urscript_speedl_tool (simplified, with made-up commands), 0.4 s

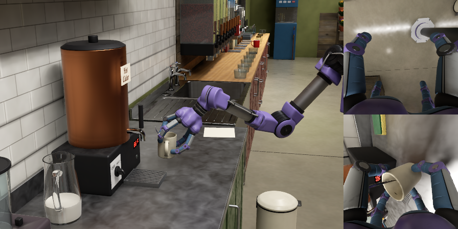R -26 602 1720, -69 72 1, 51 49 -71, 83, tips 0 -52 177, 52 0 178, -1 51 178, -51 1 178. L 742 261 1175, 0 100 0, -45 0 89, 195, tips 0 110 179, 110 0 179, 0 -110 179, -110 0 179. Camera 1603, 0 27 96, 100 2 0

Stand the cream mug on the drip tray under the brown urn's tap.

right: speedl(in_tool([-0.050, 0.167, -0.076, 0.28, 0.18, 0.34]), a=5)
right: rq_move(166)
right: set_thumb([0.000, 0.000, 0.000])
right: set_index([0.000, 0.000, 0.000])
right: set_middle([0.000, 0.000, 0.000])
right: set_ring([0.000, 0.000, 0.000])
left: speedl(in_tool([0.000, 0.000, 0.000, 0.00, 0.00, 0.00]), a=5)
left: rq_move(0)
left: set_thumb([0.000, 0.000, 0.000])
left: set_index([0.000, 0.000, 0.000])
left: set_middle([0.000, 0.000, 0.000])
left: set_ring([0.000, 0.000, 0.000])
